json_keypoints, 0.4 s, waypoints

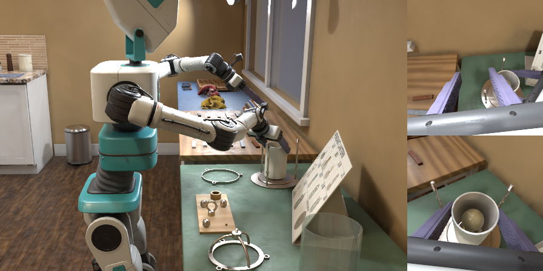R 624 196 146, 52 56 -65, 73 -69 0, 90. L 563 292 322, 77 6 -64, 7 -100 0, 59. Base. Camera 182 -1510 682, 8 96 -27, 100 -8 1
{"right": {"points": [561.4, 129.6, 223.6, 584.2, 233.9, 146.0, 664.1, 158.8, 146.1]}, "left": {"points": [470.8, 284.7, 399.0, 565.5, 252.4, 322.1, 559.7, 330.8, 322.1]}, "base": [0.0, 0.0, 0.000]}

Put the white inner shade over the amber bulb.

{"right": {"points": [560.9, 129.1, 214.4, 586.3, 231.2, 137.0, 661.3, 160.6, 137.2]}, "left": {"points": [470.7, 284.8, 399.2, 565.3, 252.3, 322.1, 559.9, 330.7, 322.5]}, "base": [-0.1, 0.0, 0.000]}
